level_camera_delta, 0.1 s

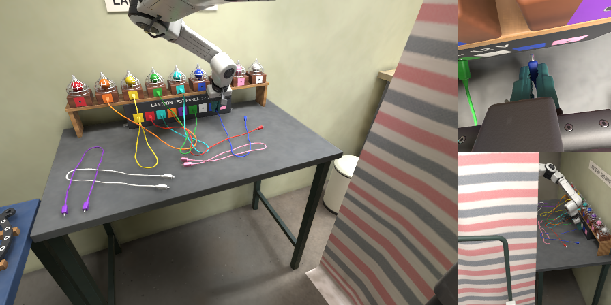R -56 433 989, -17 89 41, 92 0 39, 11. Base. Camera 1309, 1 56 83, 100 -1 0

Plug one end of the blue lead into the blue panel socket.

R500499500500500500489
